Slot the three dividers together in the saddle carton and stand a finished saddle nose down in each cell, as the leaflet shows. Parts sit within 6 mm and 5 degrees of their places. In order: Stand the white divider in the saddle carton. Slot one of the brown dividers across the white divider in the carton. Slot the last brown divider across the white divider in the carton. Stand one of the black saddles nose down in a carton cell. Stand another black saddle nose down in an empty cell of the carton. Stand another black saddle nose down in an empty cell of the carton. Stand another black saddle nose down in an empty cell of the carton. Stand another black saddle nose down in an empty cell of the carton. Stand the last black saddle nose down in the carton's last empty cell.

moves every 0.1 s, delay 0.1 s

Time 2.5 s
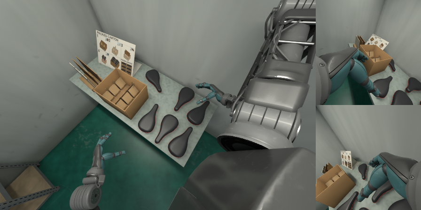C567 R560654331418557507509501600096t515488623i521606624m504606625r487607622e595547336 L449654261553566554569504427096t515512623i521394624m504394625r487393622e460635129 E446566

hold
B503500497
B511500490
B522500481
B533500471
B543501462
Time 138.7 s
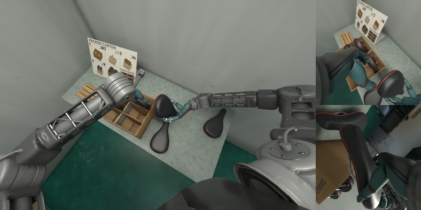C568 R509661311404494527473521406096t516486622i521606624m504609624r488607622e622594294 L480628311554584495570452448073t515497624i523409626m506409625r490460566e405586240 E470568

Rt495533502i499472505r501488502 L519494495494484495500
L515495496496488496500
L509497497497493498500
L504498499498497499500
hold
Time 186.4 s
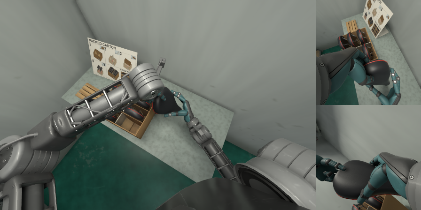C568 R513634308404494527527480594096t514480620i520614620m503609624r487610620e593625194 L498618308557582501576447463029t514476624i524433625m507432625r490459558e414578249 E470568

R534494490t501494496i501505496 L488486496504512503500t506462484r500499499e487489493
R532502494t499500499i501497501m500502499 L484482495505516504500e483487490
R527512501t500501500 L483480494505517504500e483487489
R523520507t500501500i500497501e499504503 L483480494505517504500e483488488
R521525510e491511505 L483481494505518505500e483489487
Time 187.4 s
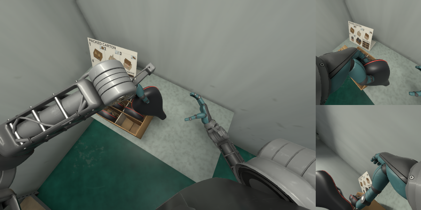C568 R539648310404494527527479594096t515473615i521620615m504620617r487621613e595625195 L481602302539591488547469417029t515476624i524433625m507432625r490458556e398568237 E470568

R502504502 L483489494505518505500
L483491493505517505500
L483493493505517505500
L483494493505518505500
L483495493506518505500e486498479
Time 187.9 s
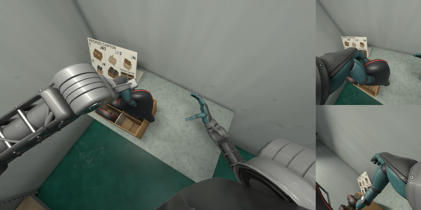C568 R540650311404494527527480594096t515473615i521620615m504620617r487621613e595625196 L472598298526596487520481404029t515476624i524433625m507432625r490458556e390567227 E470568

L483496493506518505500
L483497493505518505500t506461484r499499499
L484498493505518505500
L483500492505518505500
L483502492505517505500
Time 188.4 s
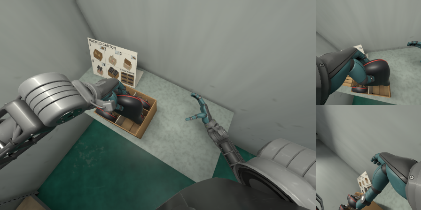C568 R540650311404494527527480594096t515473615i521620615m504620617r487621613e595625196 L463597294513599491489492401029t516477624i524433625m507432625r489457555e384568216 E470568

L483503492505517505500
L483503493505517505500
L484503493505517504500
L487502494505514504500
L491502496503510503500
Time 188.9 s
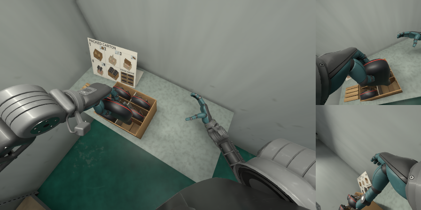C568 R540650311404494527527480594096t515473615i521620615m504620617r487621613e595625196 L453599291503600498459499409029t516477624i524433625m507433625r489457555e380571205 E470568

L494501498502506502500
hold
hold
hold
hold
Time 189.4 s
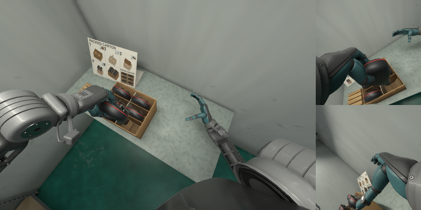C568 R540650311404494527527480594096t515473615i521620615m504620617r487621613e595625196 L451600290500600500452501412029t516477624i524433625m507433625r489457555e379572204 E470568

hold
L500504500t503466487i498518494m498517493
L500510500t503471490i499516495m498515494
L500509500499501500500t502474492i499514496m499513495
L500504500t502476493i499513496m500512496
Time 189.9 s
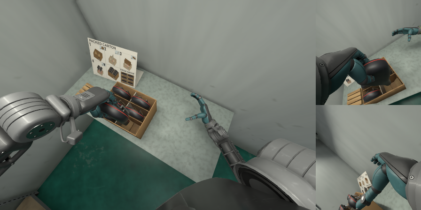C568 R540650311404494527527480594096t515473615i521620615m504620617r487621613e595625196 L451603290500600500452500412029t516477624i525433626m506433625r489457555e379573203 E470568

Lt502477494i498512497m500511497
Lt501478494i498511497
Lt501479494m499510496
Lt501479495
Lt501480495i499510497
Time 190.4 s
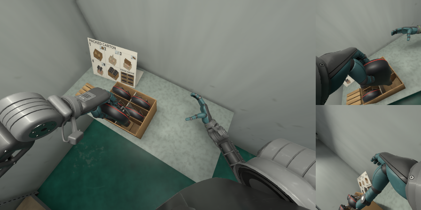C568 R540650311404494527527480594096t515473615i521620615m504620617r487621613e595625196 L451603290500600499452500412030t516478624i524432626m506433625r489457555e379573203 E470568

L500503500501499501500
L500508500t501480495m500509497e500499499
L501517500502499502500
L500524500503499502500
L500534499i499509498
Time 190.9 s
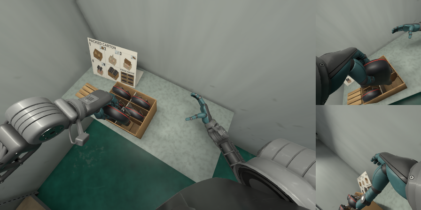C568 R540650311404494527527480594096t515473615i521620615m504620617r487621613e595625196 L451612290498600503453501412030t515478624i524433625m506433625r489457555e379575202 E470568

L500540500501500501500
L500544500
L500546501
L499547500e503517496
L500546500e503516497
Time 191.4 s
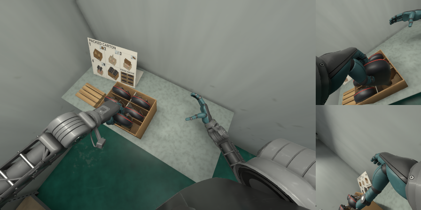C568 R540650311404494527527480594096t515473615i521620615m504620617r487621613e595625196 L451634290497600503453501412030t515478624i524433626m506433625r489457555e380585200 E470568

L500544500e504517498
L500542500e505517499
L500536500
L499528501
L499519501
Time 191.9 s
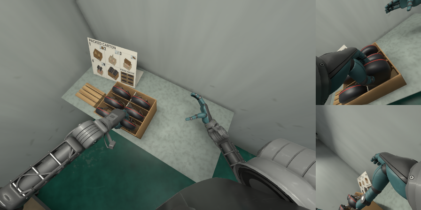C568 R540650311404494527527480594096t515473615i521620615m504620617r487621613e595625196 L451654290497600503453501412030t515478624i524433626m506433626r489457555e383593199 E470568

L500510500
L500504500
L500501500
hold
hold
L500502499502499500500
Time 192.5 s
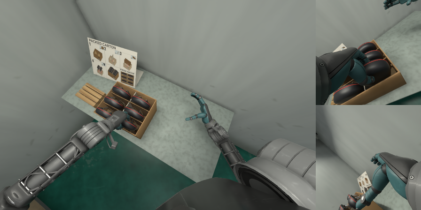C568 R540650311404494527527480594096t515473615i521620615m504620617r487621613e595625196 L451657290497600503453502412030t515478624i524433626m506433626r489457555e383594199 E470568

L500505497503499500500
L501508495503500499500
L500509496503500499500
L500508498503500500500
L500507499
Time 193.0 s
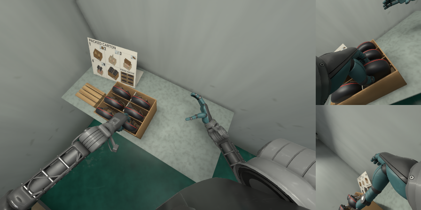C568 R540650311404494527527480594096t515473615i521620615m504620617r487621613e595625196 L452661288498600508454506412030t515478624i524433626m506433626r489457555e383597195 E470568

hold
hold
hold
L499501500t500490498i499505499m500505498
Lt501500500i500501500m500501500
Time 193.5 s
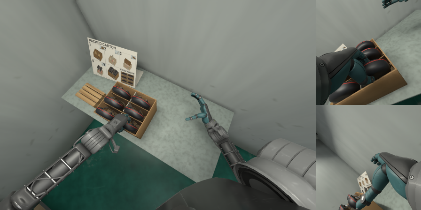C568 R540650311404494527527480594096t515473615i521620615m504620617r487621613e595625196 L452663288498600509454507412030t515478624i524433626m506433626r489457555e384598195 E470568

L500501500t500502500i500498500m500498500
Lt500504500i500496500m500496500
Lt500509499i500487499m500488499r500501502
L500499500t499515500i500483500m500483500r500501505
L500495500t500511500i499487500m500487500r500501506
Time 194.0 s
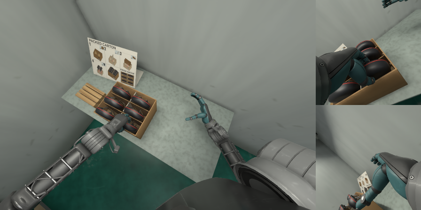C568 R540650311404494527527480594096t515473615i521620615m504620617r487621613e595625196 L452663288498600509454507412046t516485624i524424626m506424625r489457556e384598195 E470568

L500491500t500504500r501501505
L499484500t500499500r501501505
L499478499r501501504
L498471497r500501503
L497468493e493481495
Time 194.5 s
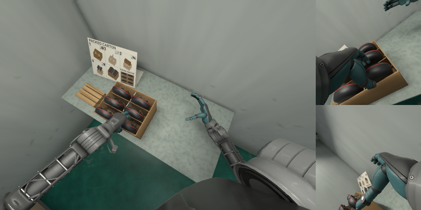C568 R540650311404494527527480594096t515473615i521620615m504620617r487621613e595625196 L451655288498600509454507412062t515492624i523414626m506415626r490459565e382594194 E470568

L493464488
L491462484r500500501
L490463482
L490467483
L492476487
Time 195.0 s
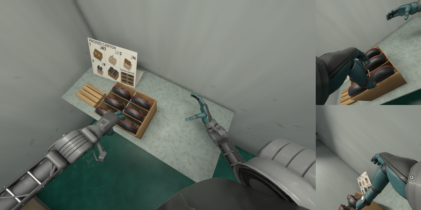C568 R540650311404494527527480594096t515473615i521620615m504620617r487621613e595625196 L447636281498600509454507412062t515492624i523414626m506415626r490460566e378583185 E470568

L495485491
L498492496
hold
L500499500
hold
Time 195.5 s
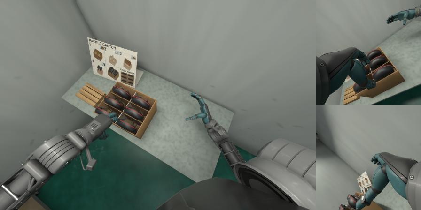C568 R540650311404494527527479594096t515473615i521620615m504620617r487621613e595625196 L445630278498600509454507412062t515492624i523414626m506415626r490460566e377580182 E470568

hold
hold
hold
hold
L500501500
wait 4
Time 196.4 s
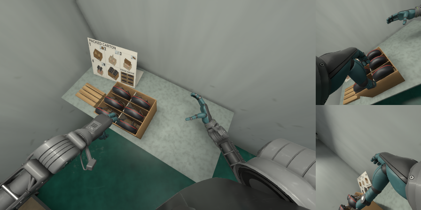C568 R540650311404494527527480594096t515473615i521620615m504620617r487621613e595625196 L445631278498600509454507412062t515492624i523414626m506415626r490460566e377581182 E470568

hold
hold
hold
hold
hold
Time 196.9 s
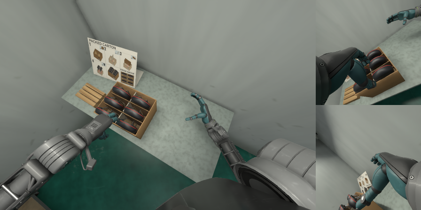C568 R540650311404494527527480594096t515473615i521620615m504620617r487621613e595625196 L445631278498600509454507412062t515492624i523414626m506415626r490460566e377581182 E470568

hold
hold
hold
hold
hold
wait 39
done
